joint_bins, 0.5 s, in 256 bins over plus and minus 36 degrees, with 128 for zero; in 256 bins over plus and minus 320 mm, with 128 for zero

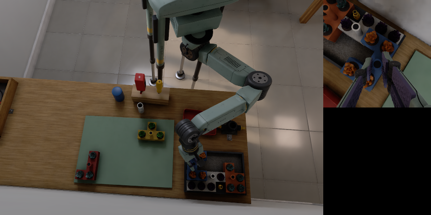R joints -29 105 80 104 97 96 -88, 753 -178 108, 40 9 -91, 23 -97 0, 19. Torso joints 615. Base. Camera 805 -344 1085, -33 10 -94, 28 96 1

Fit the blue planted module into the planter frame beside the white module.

128 125 132 131 131 125 125 0 128 128 128 128
